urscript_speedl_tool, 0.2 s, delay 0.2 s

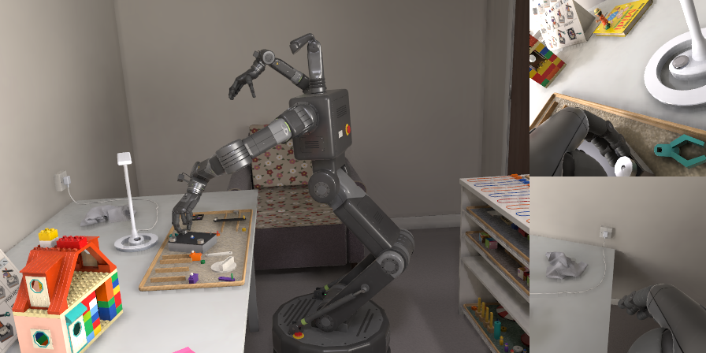R -122 218 2477, -12 91 -40, -96 0 29, 96, tips 15 -12 123, 21 106 124, 4 106 125, -13 107 122, -28 104 102. L -346 640 1829, 0 100 0, 62 0 79, 24, tips 17 -24 125, 25 -64 126, 6 -62 126, -10 -43 57, -22 -42 51. Base. Camera 696, -2 24 97, 100 7 0

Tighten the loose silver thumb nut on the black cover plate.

speedl(in_tool([0.000, 0.000, 0.000, 0.00, 0.00, 0.00]), a=5) # right
rq_move(0) # right
set_thumb([0.000, 0.000, 0.000]) # right
set_index([0.000, 0.000, 0.000]) # right
set_middle([0.000, 0.000, 0.000]) # right
set_ring([0.000, 0.000, 0.000]) # right
set_little([0.000, 0.000, 0.000]) # right
speedl(in_tool([0.000, 0.000, 0.000, 0.00, 0.00, 0.00]), a=5) # left
rq_move(250) # left
set_thumb([0.011, -0.097, -0.038]) # left
set_index([-0.009, 0.058, -0.019]) # left
set_middle([-0.005, 0.050, -0.028]) # left
set_ring([0.000, 0.000, -0.016]) # left
set_little([-0.001, 0.000, -0.016]) # left
set_base([0.000, 0.000, 0.00])
